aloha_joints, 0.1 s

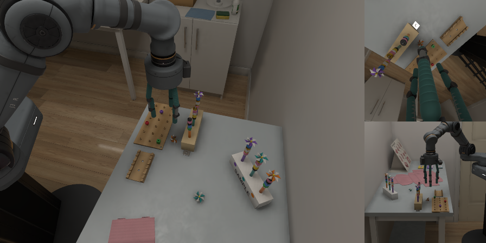R joints 41 -66 38 74 -22 80 31, 570 82 142, -1 0 -100, -48 -88 0, 70. Torso joints 694. Base. Camera 536 -385 647, 12 63 -77, 99 -17 1
[0.717, -1.155, 0.671, 1.297, -0.392, 1.396, 0.542, 0.55, 0.694, 0.000, 0.000, 0.000]

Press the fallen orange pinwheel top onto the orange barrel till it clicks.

[0.717, -1.155, 0.671, 1.297, -0.393, 1.396, 0.542, 0.55, 0.694, 0.000, 0.000, 0.000]
